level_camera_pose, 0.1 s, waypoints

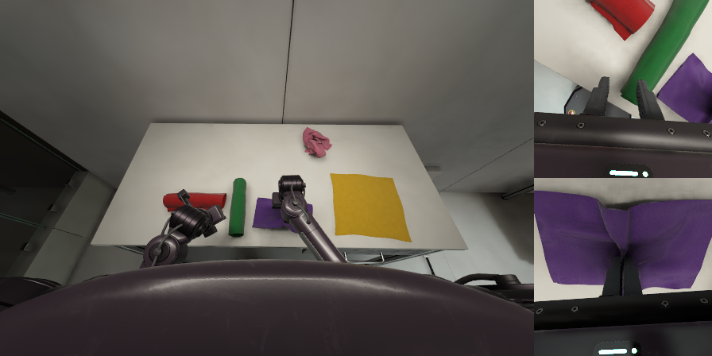R 75 711 284, 0 100 0, -100 0 0, 2. L -184 620 212, 0 94 34, 87 -17 47, 34. Base. Head 0 58. Camera 1641, 0 85 53, 100 0 0
R519678321500600500400500500002 L454655303500594534587483547034 B500500500 E500500

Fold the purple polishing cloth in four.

R518674321501600500400501500003 E500495
